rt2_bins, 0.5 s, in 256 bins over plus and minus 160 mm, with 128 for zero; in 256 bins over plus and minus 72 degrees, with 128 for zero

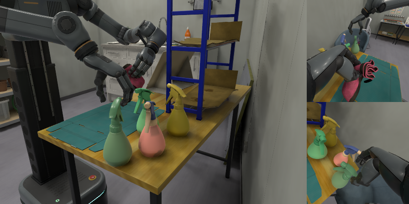R 692 -133 213, -1 0 -100, 88 48 -1, 53, tips 17 13 123, 27 82 124, 6 83 125, -16 82 121. L 508 143 219, -43 -47 -77, -74 67 0, 6, tips 11 -27 123, 24 -47 124, 6 -51 126, -12 -45 119. Base. Camera 1148 -535 413, -58 75 -34, 79 61 -1

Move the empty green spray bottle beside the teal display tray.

0 128 129 95 128 128 128 155 128 131 128 128 121 128 128 121 128 129 121 128 128 128 128 128 128 128 255 128 128 128 128 128 128 128 128 128 128 128 128 128 128 128
